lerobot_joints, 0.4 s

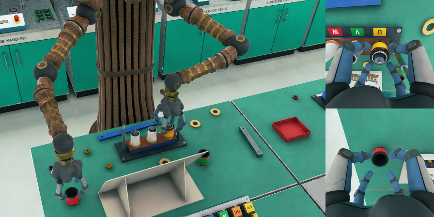R joints 41 78 -88 50 79 -84 -41, 853 -471 99, 0 0 -100, 64 77 0, 74, tips 0 -47 179, 47 0 179, 0 47 179, -47 0 179. L joints 34 84 -102 111 -100 80 -141, 601 65 121, 0 0 -100, -77 64 0, 74, tips 0 47 179, 47 0 179, 0 -47 179, -47 0 179. Torso joints 336. Base. Camera 1941 -467 1478, -71 26 -65, 30 95 6
{"right_j1.pos": 41.2, "right_j2.pos": 77.6, "right_j3.pos": -87.8, "right_j4.pos": 50.3, "right_j5.pos": 79.1, "right_j6.pos": -83.5, "right_j7.pos": -40.8, "right_grip.pos": 38, "right_thumb_x.pos": 0.0, "right_thumb_y.pos": -46.7, "right_thumb_z.pos": 178.7, "right_index_x.pos": 47.0, "right_index_y.pos": -0.3, "right_index_z.pos": 178.8, "right_middle_x.pos": 0.0, "right_middle_y.pos": 46.8, "right_middle_z.pos": 178.7, "right_ring_x.pos": -46.9, "right_ring_y.pos": -0.1, "right_ring_z.pos": 178.7, "left_j1.pos": 34.1, "left_j2.pos": 84.4, "left_j3.pos": -102.2, "left_j4.pos": 110.9, "left_j5.pos": -100.1, "left_j6.pos": 80.4, "left_j7.pos": -141.2, "left_grip.pos": 38, "left_thumb_x.pos": 0.0, "left_thumb_y.pos": 47.3, "left_thumb_z.pos": 178.9, "left_index_x.pos": 47.1, "left_index_y.pos": 0.1, "left_index_z.pos": 178.9, "left_middle_x.pos": -0.2, "left_middle_y.pos": -46.8, "left_middle_z.pos": 178.6, "left_ring_x.pos": -47.1, "left_ring_y.pos": 0.0, "left_ring_z.pos": 178.8, "t1.pos": 335.8, "forward.pos": 0.0, "left.pos": 0.0, "turn_left.pos": 0.0}

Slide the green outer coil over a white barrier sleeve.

{"right_j1.pos": 41.1, "right_j2.pos": 77.6, "right_j3.pos": -87.8, "right_j4.pos": 50.2, "right_j5.pos": 79.1, "right_j6.pos": -83.5, "right_j7.pos": -40.8, "right_grip.pos": 38, "right_thumb_x.pos": 0.0, "right_thumb_y.pos": -46.8, "right_thumb_z.pos": 178.6, "right_index_x.pos": 47.2, "right_index_y.pos": -0.3, "right_index_z.pos": 178.7, "right_middle_x.pos": 0.0, "right_middle_y.pos": 46.9, "right_middle_z.pos": 178.7, "right_ring_x.pos": -47.0, "right_ring_y.pos": -0.1, "right_ring_z.pos": 178.7, "left_j1.pos": 35.1, "left_j2.pos": 89.6, "left_j3.pos": -95.0, "left_j4.pos": 112.4, "left_j5.pos": -92.8, "left_j6.pos": 85.3, "left_j7.pos": -139.2, "left_grip.pos": 38, "left_thumb_x.pos": 0.0, "left_thumb_y.pos": 46.8, "left_thumb_z.pos": 178.9, "left_index_x.pos": 47.3, "left_index_y.pos": 0.1, "left_index_z.pos": 178.8, "left_middle_x.pos": -0.2, "left_middle_y.pos": -47.0, "left_middle_z.pos": 178.5, "left_ring_x.pos": -47.4, "left_ring_y.pos": 0.0, "left_ring_z.pos": 178.7, "t1.pos": 335.8, "forward.pos": 0.0, "left.pos": 0.0, "turn_left.pos": 0.0}
